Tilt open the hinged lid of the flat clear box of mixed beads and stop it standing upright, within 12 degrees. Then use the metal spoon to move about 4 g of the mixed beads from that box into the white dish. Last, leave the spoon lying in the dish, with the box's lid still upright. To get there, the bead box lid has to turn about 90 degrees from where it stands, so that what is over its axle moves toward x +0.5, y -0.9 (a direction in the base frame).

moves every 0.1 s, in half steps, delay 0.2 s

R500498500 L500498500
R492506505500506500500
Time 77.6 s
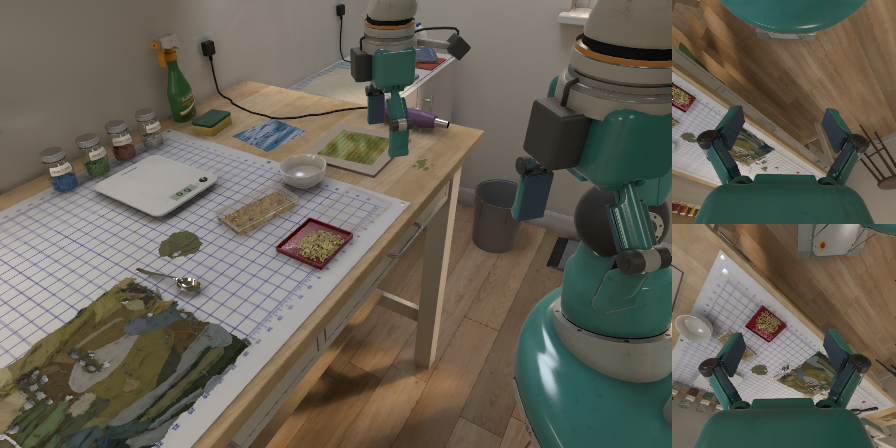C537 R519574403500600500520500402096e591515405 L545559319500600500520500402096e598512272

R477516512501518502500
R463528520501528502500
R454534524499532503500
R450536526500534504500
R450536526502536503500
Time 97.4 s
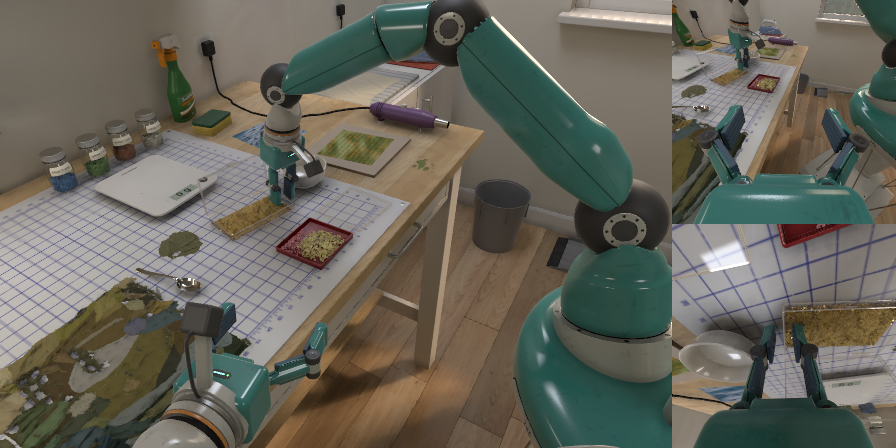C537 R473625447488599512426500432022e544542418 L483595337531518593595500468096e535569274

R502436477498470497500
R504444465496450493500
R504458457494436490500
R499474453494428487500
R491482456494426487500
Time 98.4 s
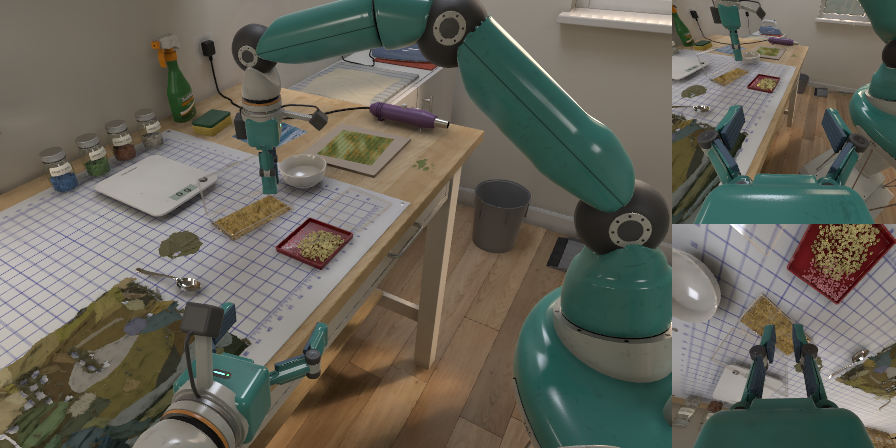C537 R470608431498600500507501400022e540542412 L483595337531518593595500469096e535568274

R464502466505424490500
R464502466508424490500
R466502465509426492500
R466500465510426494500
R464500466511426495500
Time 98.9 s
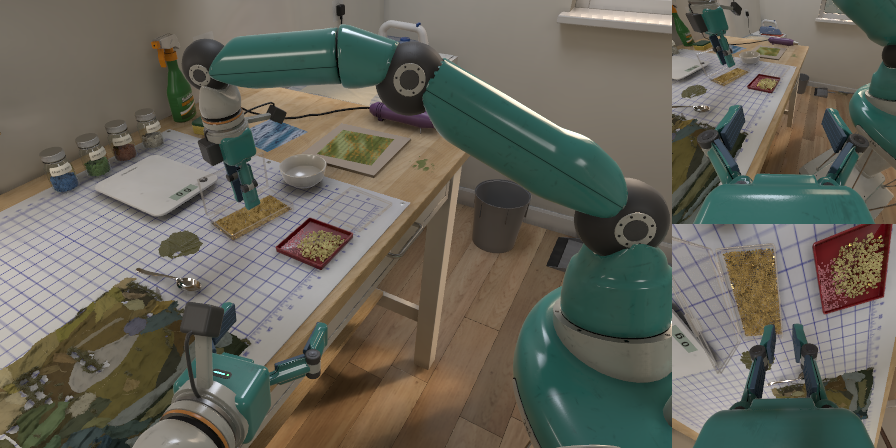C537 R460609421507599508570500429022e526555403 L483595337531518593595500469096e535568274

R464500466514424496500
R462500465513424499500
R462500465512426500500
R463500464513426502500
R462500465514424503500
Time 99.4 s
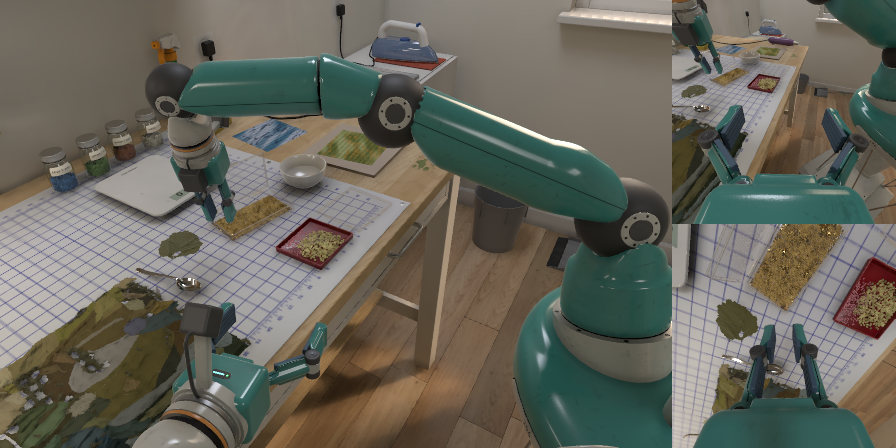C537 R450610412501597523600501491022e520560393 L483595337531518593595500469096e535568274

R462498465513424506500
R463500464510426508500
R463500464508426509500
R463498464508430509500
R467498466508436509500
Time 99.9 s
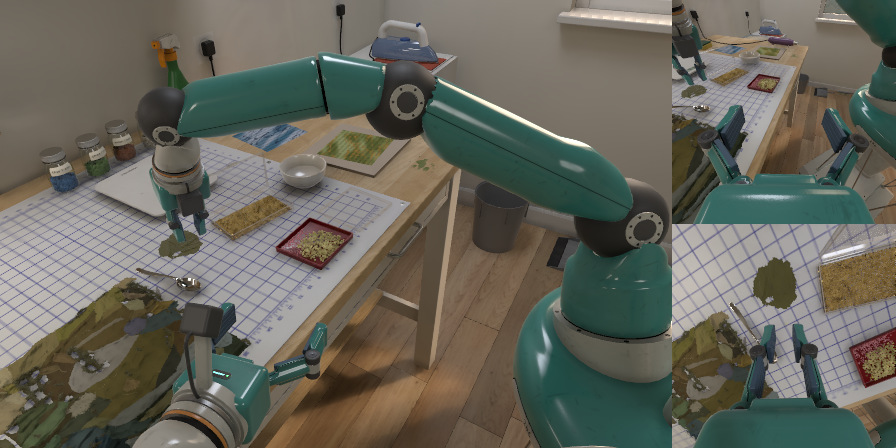C537 R439611402480594528582500558022e523554389 L483595337531518593595500468096e535569274

R472498470506452506500
R479500478502474503500
R486500485501488502500
hold
hold
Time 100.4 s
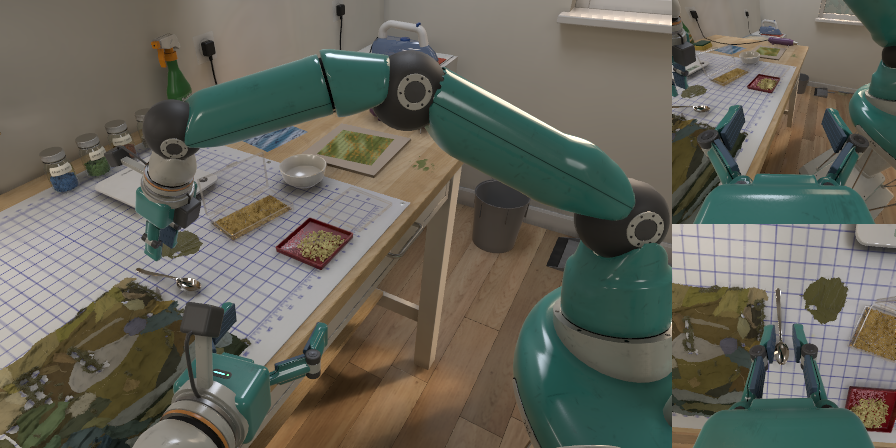C537 R431612393463591519544499590022e524552388 L483595337531518593595500468096e535569274

hold
hold
R495512503
R489526505498502501500
R484540508
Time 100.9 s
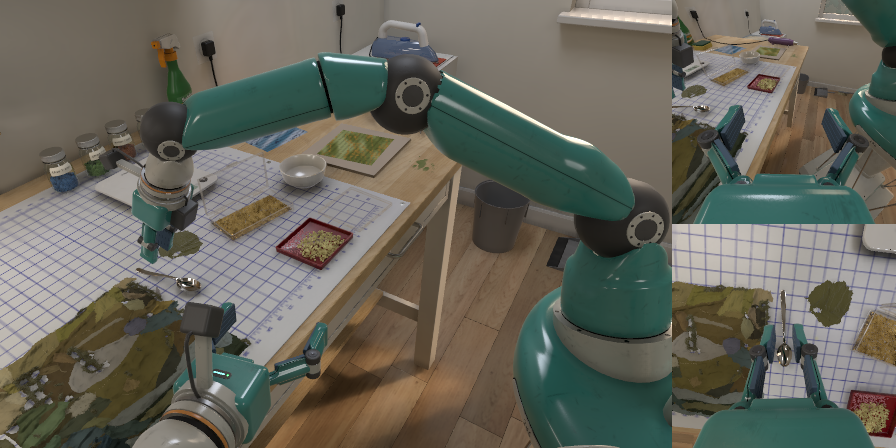C537 R430612393462591519543499591022e523552388 L483595337531518593595500469096e535568274

R483544511
R486538508
R489528505
R495518503
R499510503
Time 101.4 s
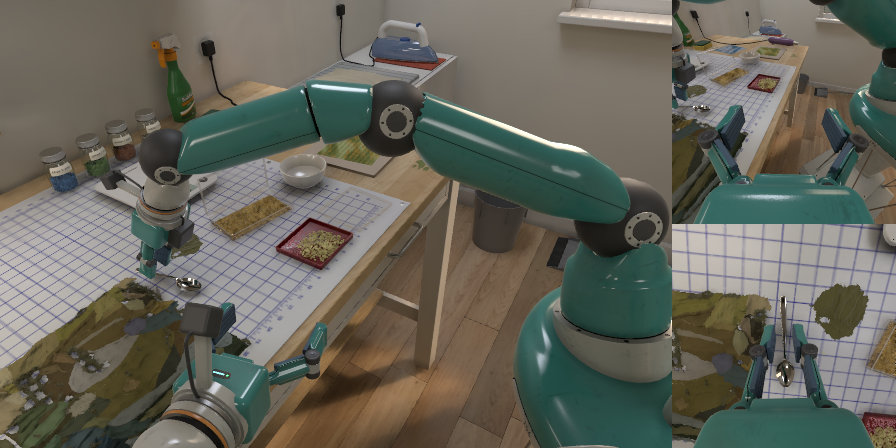C537 R426622395462591518543500590022e519561388 L483595337531518593595500469096e535568274

R503504501
hold
hold
hold
R500496500500500500478
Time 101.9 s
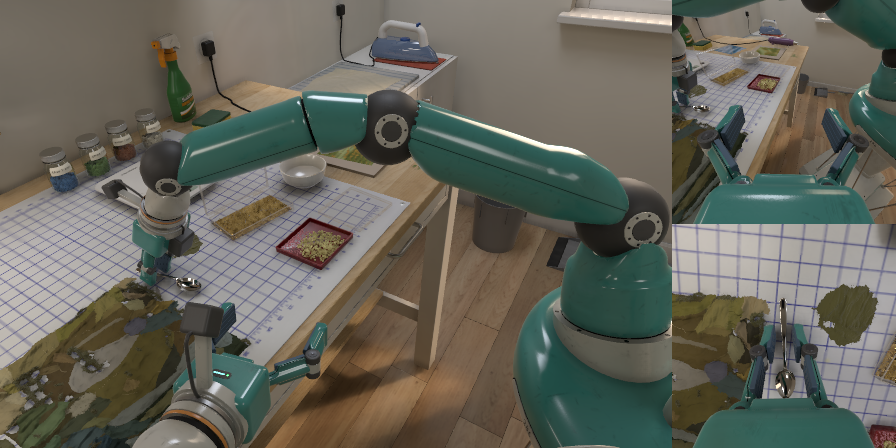C537 R425626395462591518543500590022e518563388 L483595337531518593595500469096e535569274

hold
hold
R503498501
hold
hold
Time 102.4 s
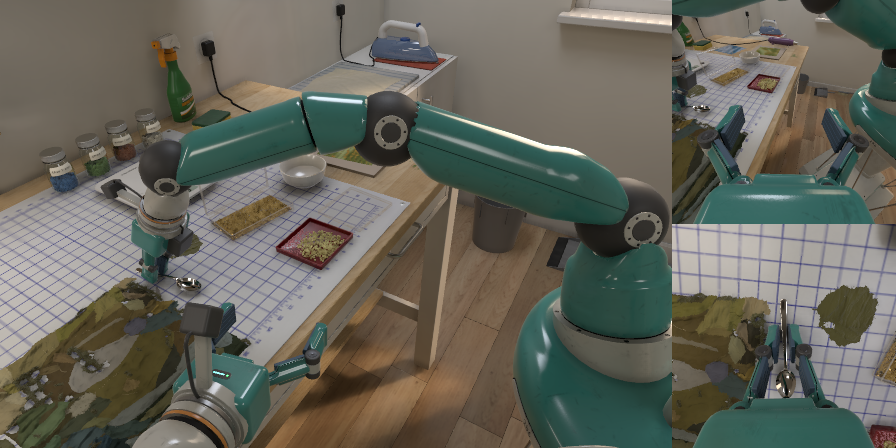C537 R425626395462591518543500590007e518563388 L483595337531518593595500468096e535569274

hold
hold
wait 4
R503482501500502500500
R506466501500506500500
R514456500500526500500
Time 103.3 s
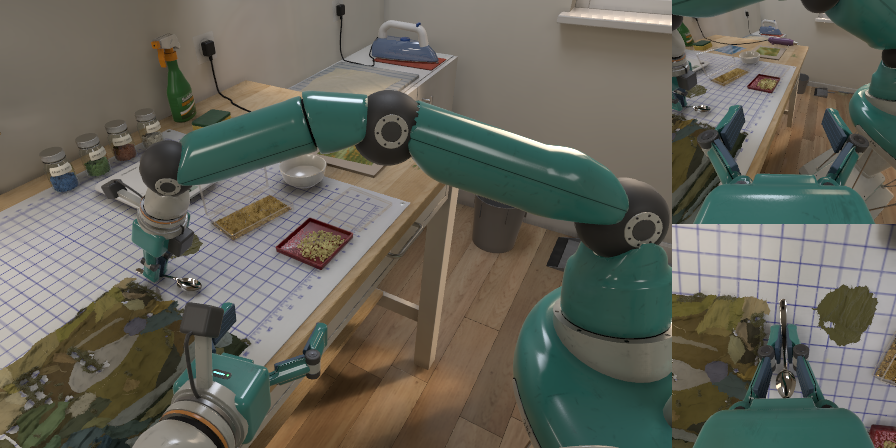C537 R425626395462591518543500590006e518563388 L483595337531518593595500468096e535569274

R528458496500546500500
R542466495502562499500
R552472493502570499500
R557478493500572500500
R559478492500574500500
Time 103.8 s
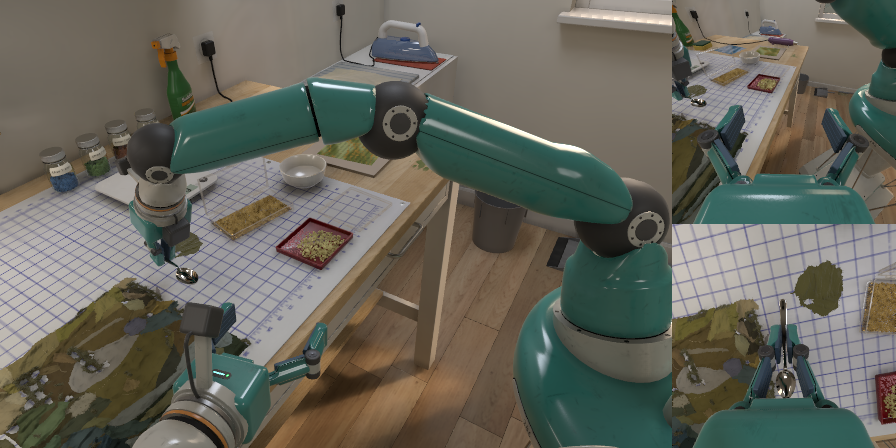C537 R431616394472591531573500568006e519559384 L483595337531518593595500468096e535569274

R559482492502574499500
R559488492502574499500
R560498491499572498500
R563504491499572498500
R563506491499574498500
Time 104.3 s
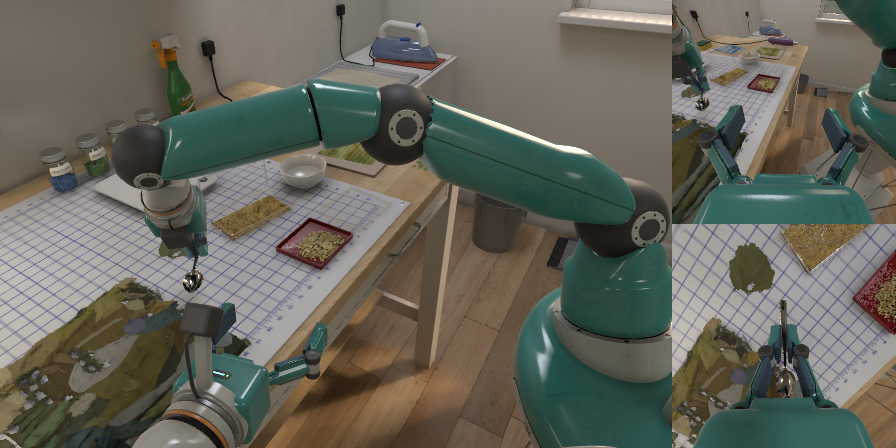C537 R446612392497590543600500507006e520558379 L483595337531518593595500468096e535569274

R562506490500574500500
R562506490500574500500
R560506491499574498500
R557506490499572498500
R552510489500570500500
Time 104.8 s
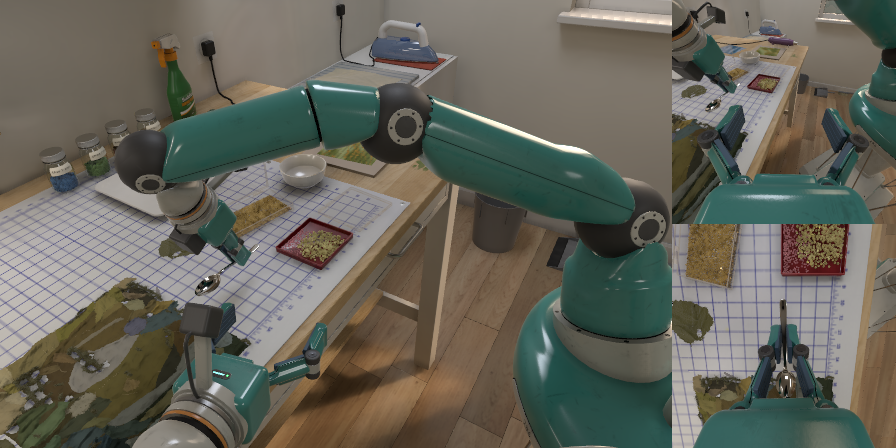C537 R463614389524590535582500442006e520558379 L483595337531518593595500468096e535569274

R537522491500560500500
R518534496498544501500
R506536499500524500500
R501528502500510500500
R500518500
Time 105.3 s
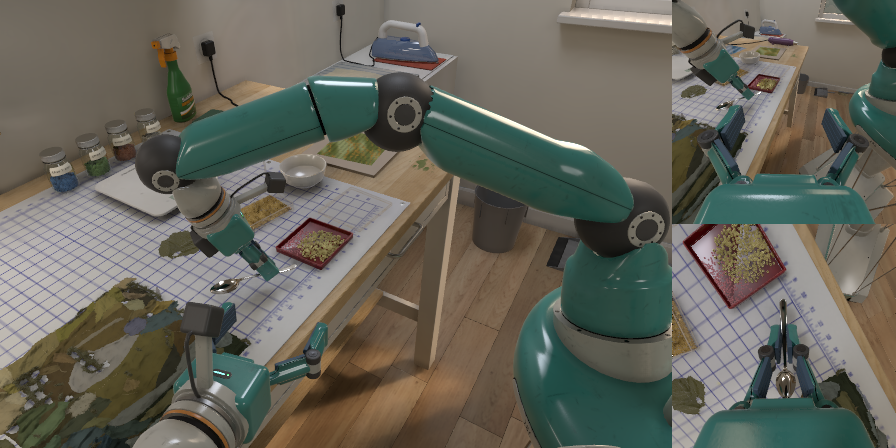C537 R472621387539591518541500409006e521557385 L483595337531518593595500468096e535569274

R501514502
hold
hold
R502498499
hold
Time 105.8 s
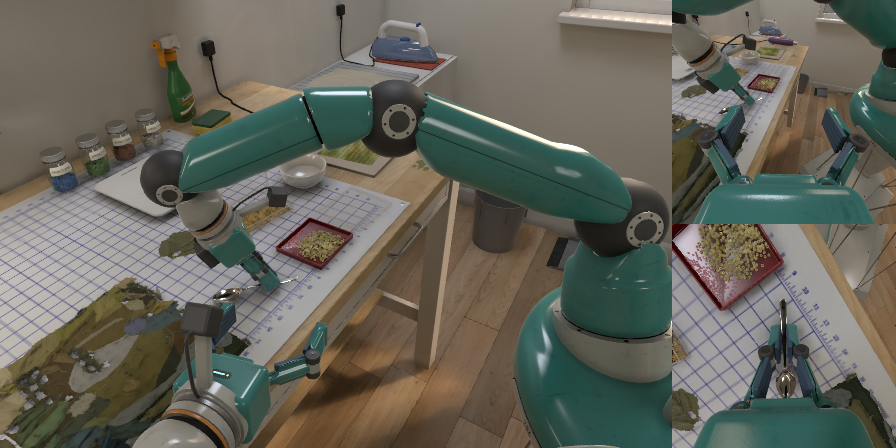C537 R472626387539590517539500408006e520559386 L483595337531518593595500469096e535568274

R502498499500498500514
hold
hold
hold
hold
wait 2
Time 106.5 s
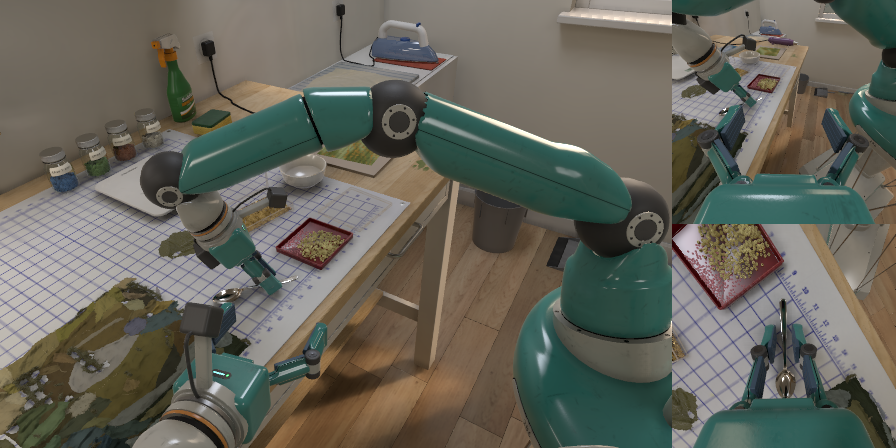C537 R472626387539590517540500408020e520559386 L483595337531518593595500468096e535569274

hold
R501496502499500503500
R501494502494500513500
R500492500489500524500
R503492501487500529500
R503494501486500530500
R503496501484500531500
R503498501487500532500
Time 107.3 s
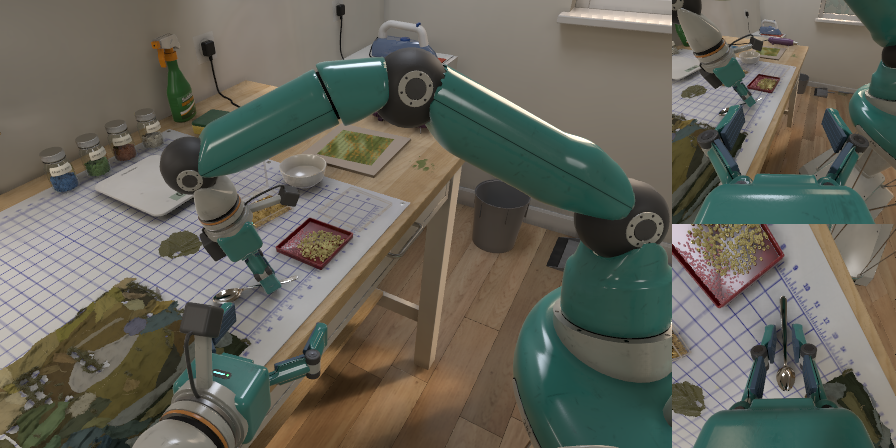C537 R472625387526596511540500409020e526549390 L483595337531518593595500468096e535569274

R503498501487500532500
R503498501487500532500
R501496502484500531500
R503496501486500530500
R503498501488500526500
